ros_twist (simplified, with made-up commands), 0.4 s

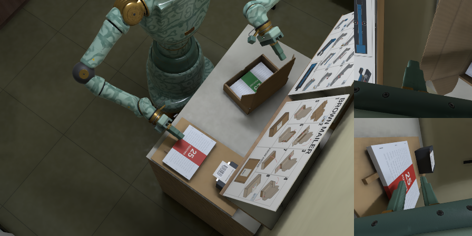R 533 -355 79, 90 28 -32, 31 9 95, 30. L 594 128 322, 88 1 -48, -48 0 -88, 0. Base. Camera 1003 -632 1725, -31 18 -93, 61 79 -5

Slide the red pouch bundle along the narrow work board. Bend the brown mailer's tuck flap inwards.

right_twist: {linear: {x: 0.018, y: -0.037, z: -0.007}, angular: {x: -0.01, y: 0.02, z: 0.01}}
right_gripper: {position: 0.030}
left_twist: {linear: {x: 0.000, y: 0.000, z: 0.000}, angular: {x: 0.00, y: 0.00, z: 0.00}}
left_gripper: {position: 0.000}
cmd_vel: {linear: {x: 0.000, y: 0.000}, angular: {z: 0.000}}
